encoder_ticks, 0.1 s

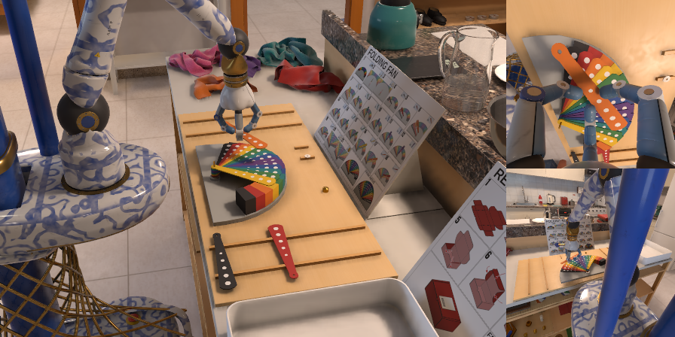R joints -13 15 0 123 2 40 50, 426 95 891, 3 3 -100, 80 -61 1, 26, tips 0 -21 132, 20 11 133, -17 9 132. Torso joints 482. Base. Camera 216 -1170 1573, 16 84 -52, 98 -20 -2
1896,2221,2053,3444,2069,2501,2613,26,0,-21,132,20,11,133,-17,9,132,482,0,0,2048

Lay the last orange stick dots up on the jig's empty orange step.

1999,2178,2042,3507,2081,2480,2404,11,0,-20,131,15,9,130,-14,8,130,482,0,0,2048
